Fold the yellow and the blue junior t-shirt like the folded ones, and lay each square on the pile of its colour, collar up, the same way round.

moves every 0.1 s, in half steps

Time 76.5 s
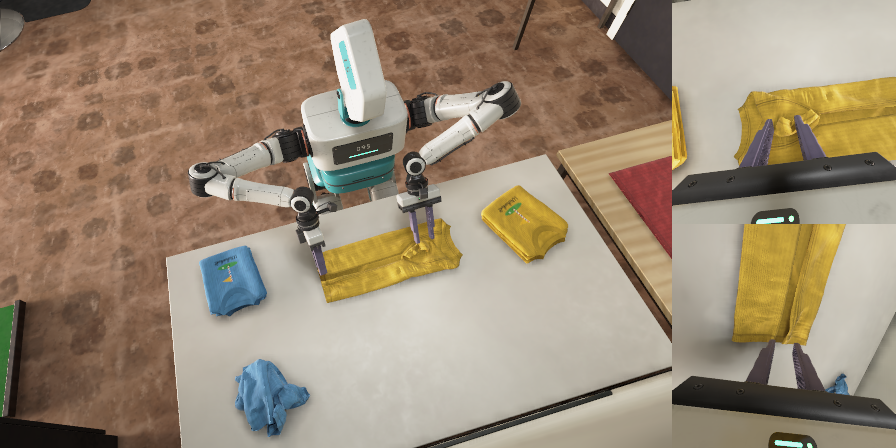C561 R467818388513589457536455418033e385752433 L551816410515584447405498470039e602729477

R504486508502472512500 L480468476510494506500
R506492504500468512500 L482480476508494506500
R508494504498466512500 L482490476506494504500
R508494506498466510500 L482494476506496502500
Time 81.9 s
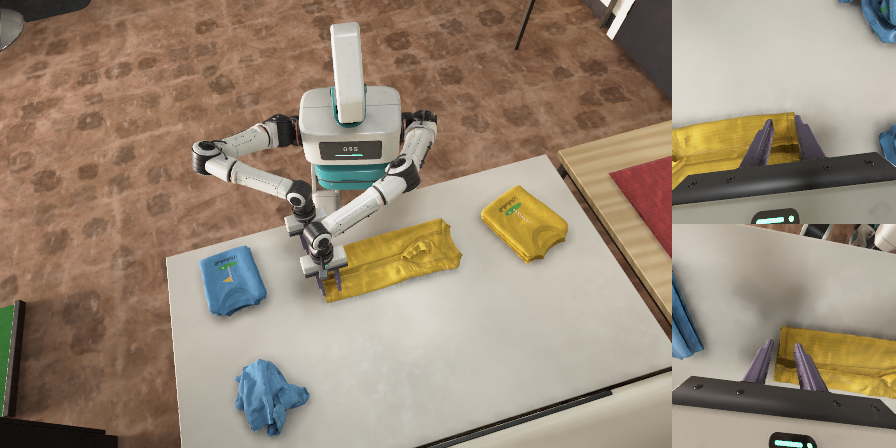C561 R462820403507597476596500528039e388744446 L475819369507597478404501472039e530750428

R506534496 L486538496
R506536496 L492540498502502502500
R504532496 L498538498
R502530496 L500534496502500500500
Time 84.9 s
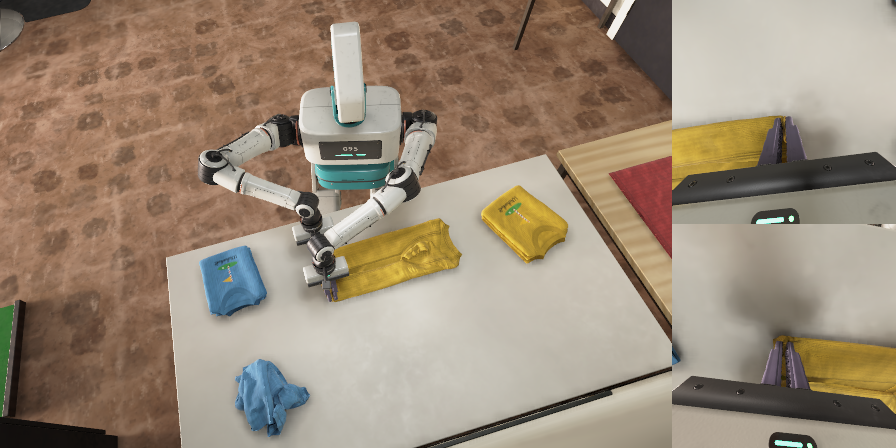C561 R465832402507597477596499527007e392748441 L475832368505598480404500473008e531757426

R506508502500500502495 L506506500500500500495
R506508502 L506506502
R506508502 L508506500
L506506500
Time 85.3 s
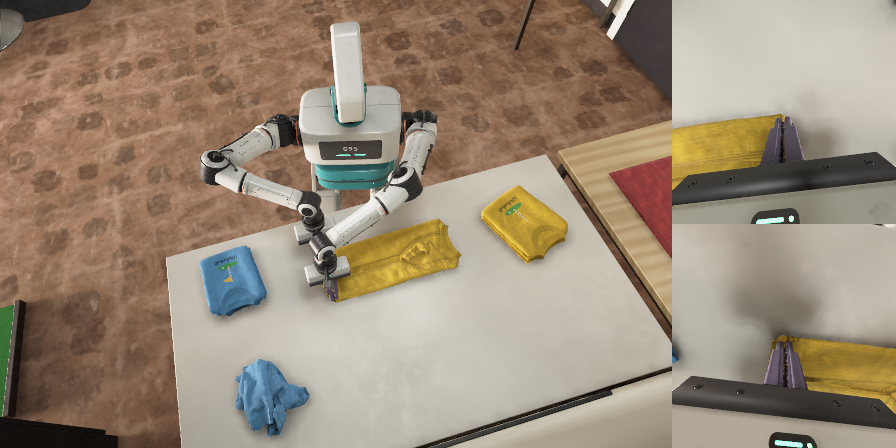C561 R466832402506597476596500527003e393748440 L476832368505598480404499473004e532756425

hold
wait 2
R504502502 L506500500
R510494504 L510492502
R520478506500498498500 L520478506500500498500
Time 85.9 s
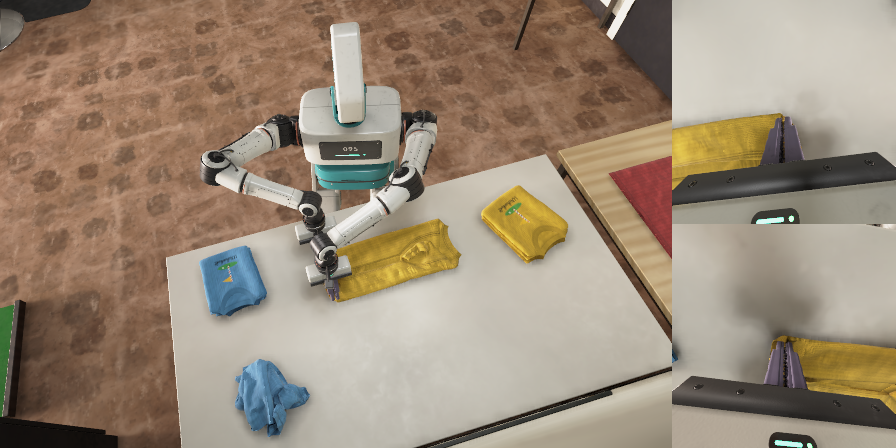C561 R467832402506597477596500527003e394747440 L477832368505598480404500473004e534755425

R528462510 L528462510
R534452512 L536452510
R542450512498500500500 L542450512498500500500
R544450514 L544450514
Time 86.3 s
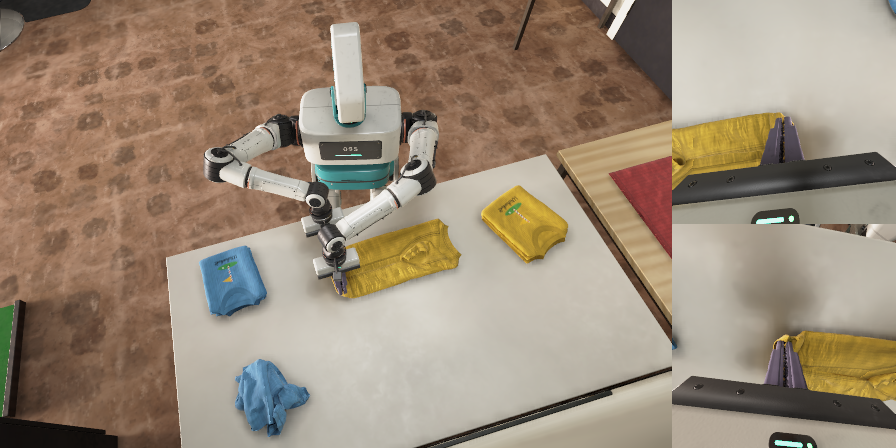C561 R475822404507597476596500528003e399742439 L485822370506597478404500473004e543748426

R546450514498500500500 L546450514498502500500
R546452514496500500500e542466502 L546452514
R546454514e544464504 L548452514498500500500
R548454516498500502500e544468504 L548454514
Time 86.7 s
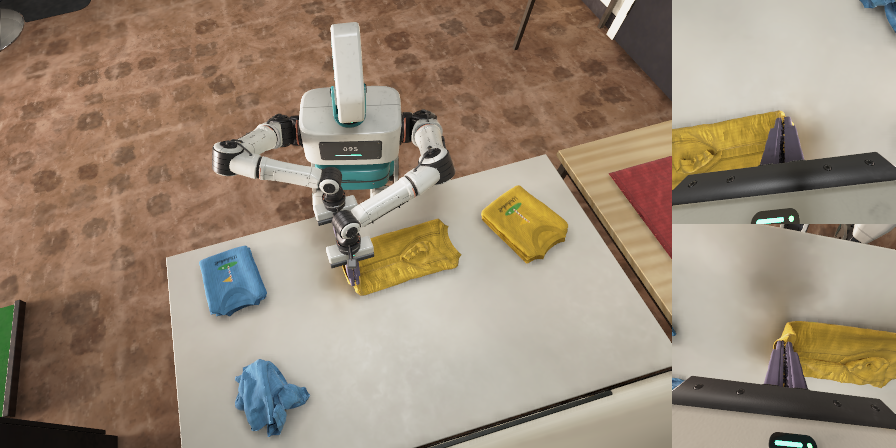C561 R485811408507596474596501528003e408735439 L495811373505597477404499473004e555739429

R548454514498500502500 L548454514498500500500
R550454514496500500500 L550456514498500500500
R550454516496500500500 L550456514498500500500
R552458516 L552456514498500500500
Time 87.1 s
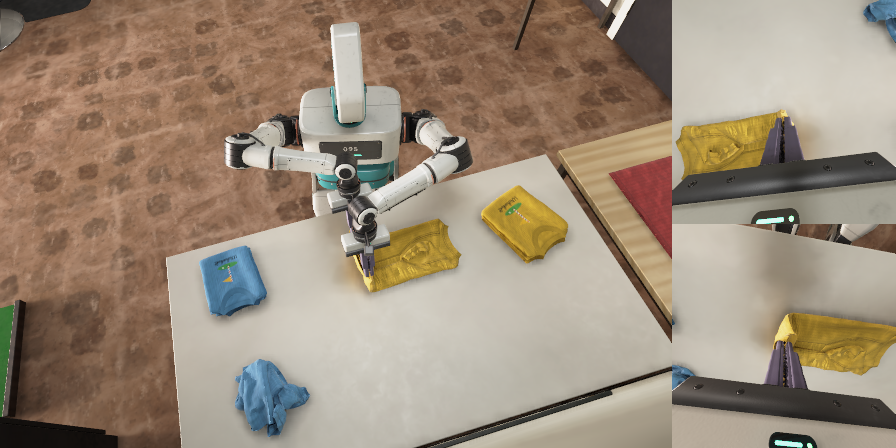C561 R496801411506596471596502527003e418730440 L506801376505597475404498473004e566734434

R554458514498500500500 L552458514496500502500
R554460516496500502500 L554460516
R552460516 L554460516498500500500
R548466516498500500500 L550464514498500500500
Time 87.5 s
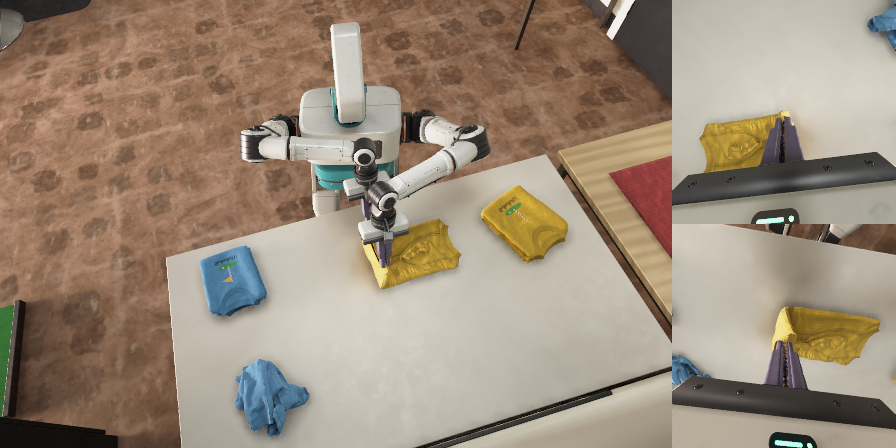C561 R508792414505595470596504527003e430725442 L518791379504596472404496474004e578731440

R542472514498500500500 L542472512
R532480510e532486514 L530480508
R520488506498500500500 L518488504498500500500
L508496502
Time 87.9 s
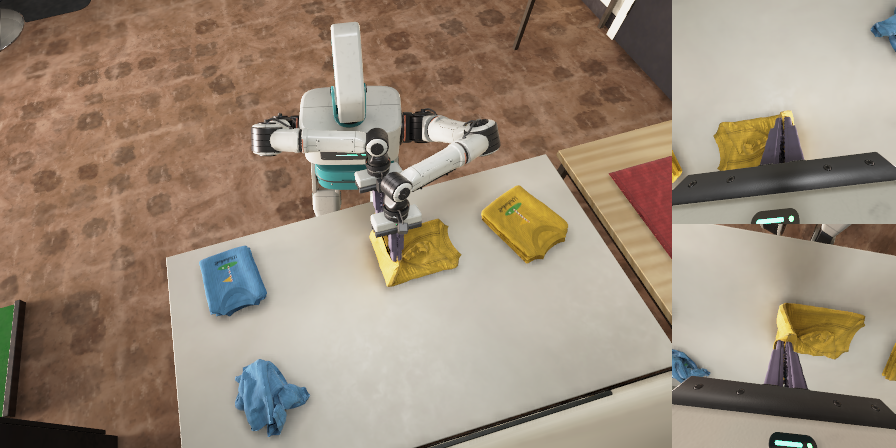C561 R515787416504595468596505527003e438723444 L525787381503596471404495474004e584730444

L502500500
hold
hold
R500500500 L500500500
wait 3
L498500500 B500500501
R498500498 L496500498500502500500 B500500503
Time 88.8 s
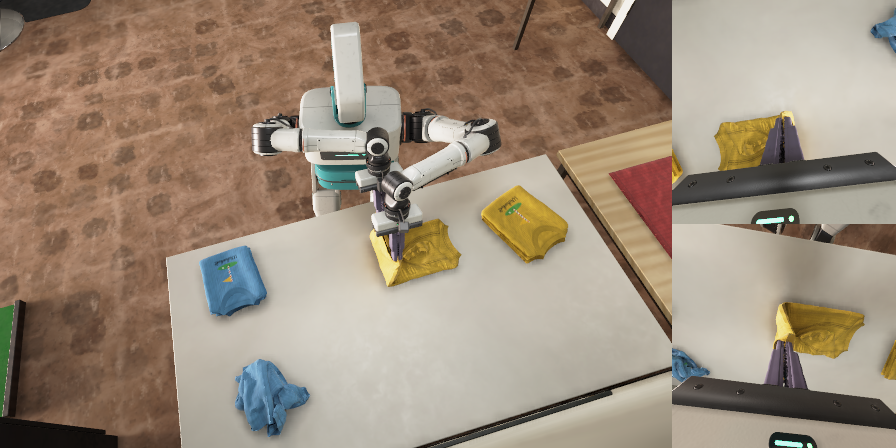C561 R516787416505595468596505527003e438723444 L525787381503596471404495473004e584730444

R496500498500502500500 L496500498 B500500505
R494500498 L494500498 B500500507
R494500500500502500500 L492500498500502500500 B500500508
R492500498500504500500 L488500498 B500500510
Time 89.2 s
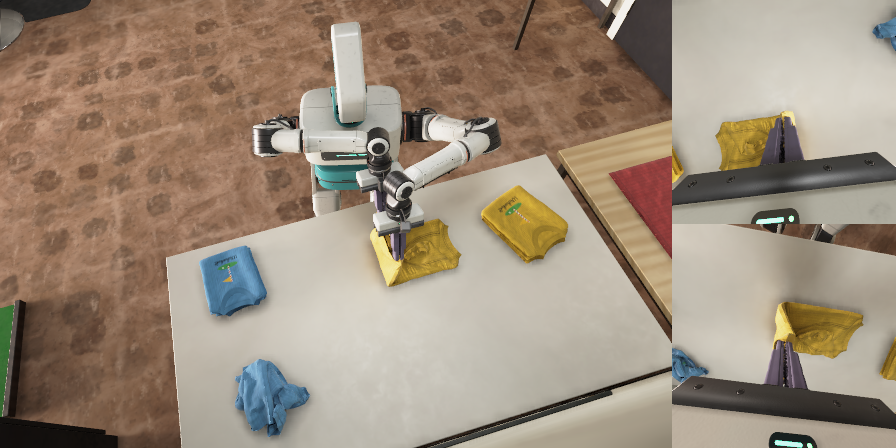C561 R516787416505595468596504528003e438723443 L527787382504596471404495473004e585730445

R490500498 L484500496500504500500e486494498 B500500512
R486500498500504500500 L482500494500504500500 B500500513
R484498496500504500500 L480498494500504500500 B500500515
R482500494500504502500 L476500494500506500500 B500500516
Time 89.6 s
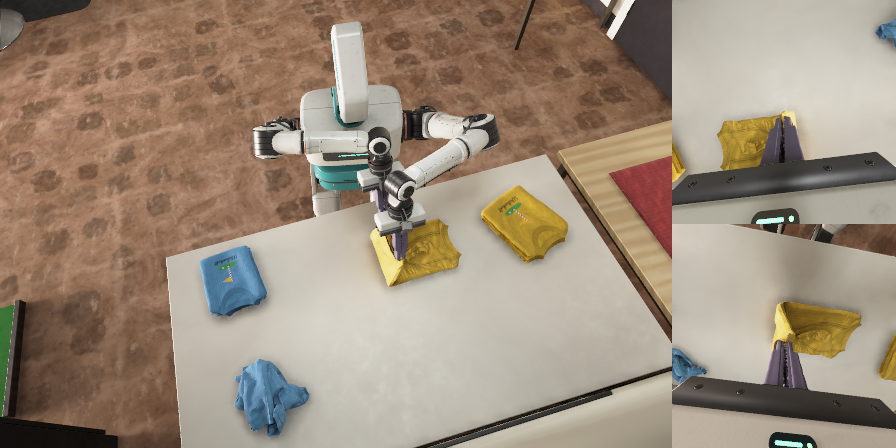C561 R517787417506595468596504529003e439723441 L528787382504596471404496472004e584729448

R482500496500506502500 L474500494500506500500 B500500518
R480500496500508500500 L472500492498506500500 B500500519
R476500494500508500500 L470500490498508500500 B500500520
R474500492500506500500 L466500490500508500500 B500500521
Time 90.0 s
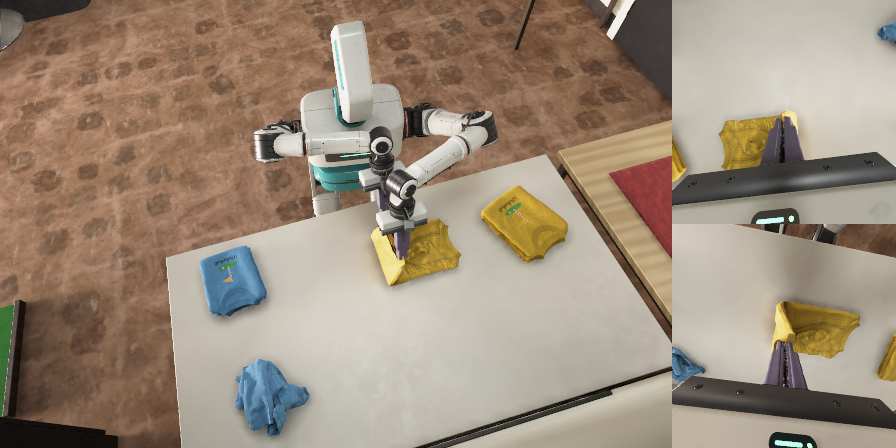C561 R518787417505595468595505529003e440722438 L529787382505596471404496471004e583729451

R474500492500508500500 L464500490500508500500 B500500521
R474500494500508500500 L462500490500508500500 B500500522
R472500494500508500500 L462500490500508502500 B500500523
R470500492500510500500 L462500490500508502500 B500500523
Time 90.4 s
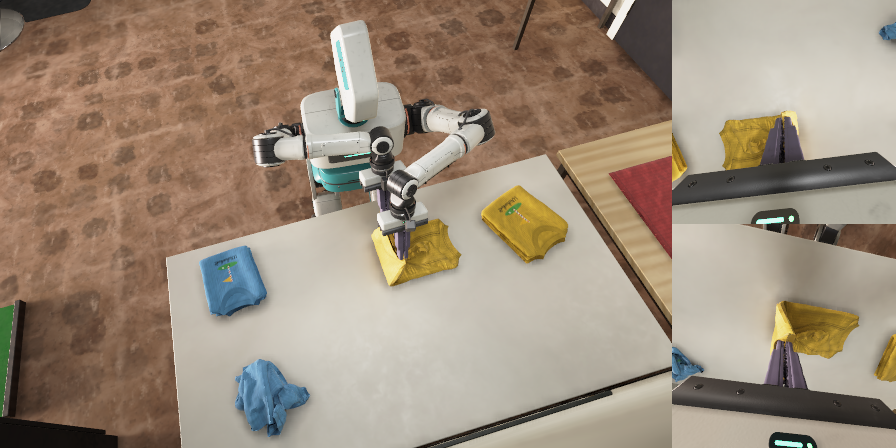C561 R519787417506595468595504530003e440722434 L530786383504596471405495470004e581730453

R470500492500510502500 L460500488498510500500 B500500523
R470500492500510502500 L458500488498510500500 B500500524
R470500492500508500500e476494506 L458500488500510500500 B500500524
R470500492500508500500 L460500488500510500500 B500500523
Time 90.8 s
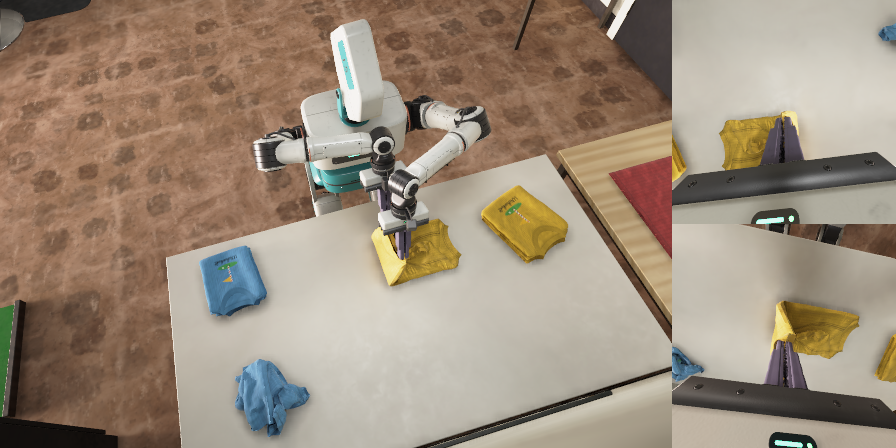C561 R519787417506595468595505530003e441722430 L530787383504596471405495471004e579731456

R468500494500510500500 L458500488500508500500 B500500523
R470500494500510500500 L458500488500508500500 B500500523
R470498492500510502500 L460500488500510500500 B500500522
R470500492500510502500 L460500488498510500500 B500500521
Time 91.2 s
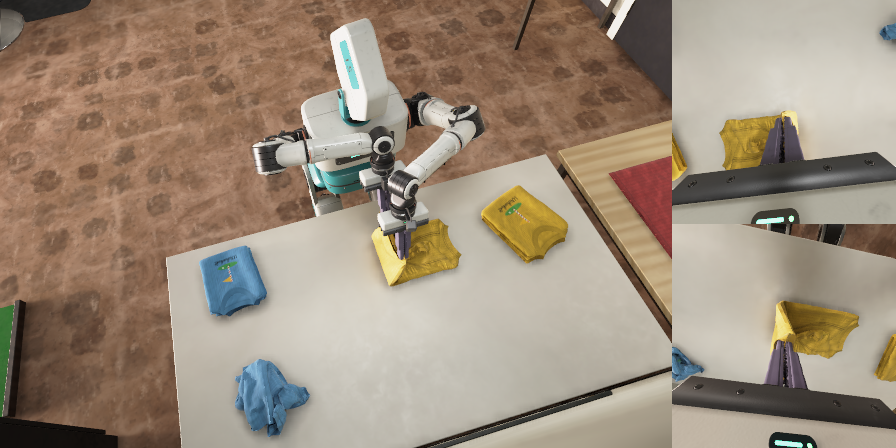C561 R519787417505595468595505530003e441721427 L530787382504596472405496470004e576732458

R472500492500508500500 L460500490498508500500 B500500520
R472500492500508500500 L462500490500508500500 B500500519
R472500492500508500500 L464500490500508500500 B500500518
R474500494500508500500 L466500490500508500500 B500500517
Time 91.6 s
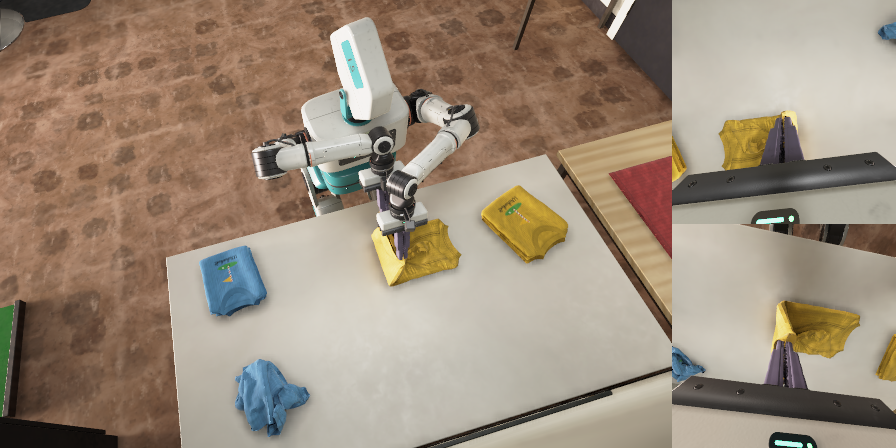C561 R518787417505595468595505530003e441722423 L529787382504596471404496471004e572733460

R476500494500508500500 L468500490498508500500 B500500516
R478500494500506502500 L470500492498506500500 B500500514
R480500496500506502500 L472500492500506500500 B500500512
R482500496500506500500e484496504 L474500492500506500500 B500500511
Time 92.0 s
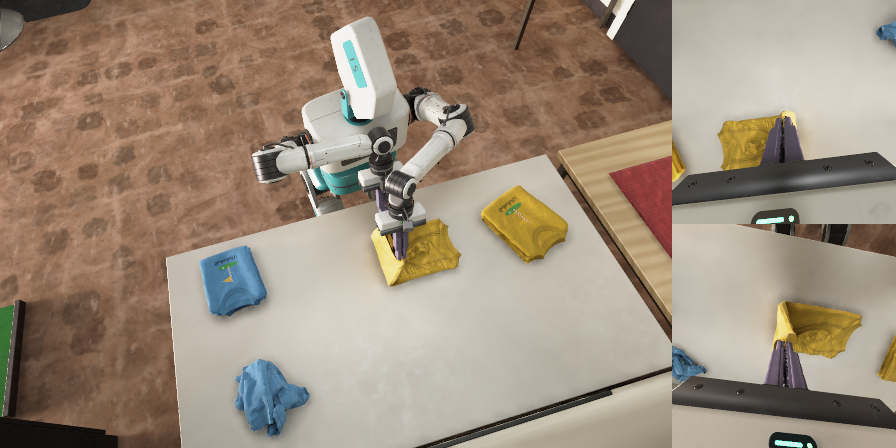C561 R518787417505595468596505529003e441722421 L528787382504596471404496472004e569734461

R484500496500504500500e484496504 L478500494500506500500 B500500509
R486500496500504500500 L480500494 B500500507
R488500496500504500500 L484500494500504500500 B500500506
R490500498500504500500 L486500496
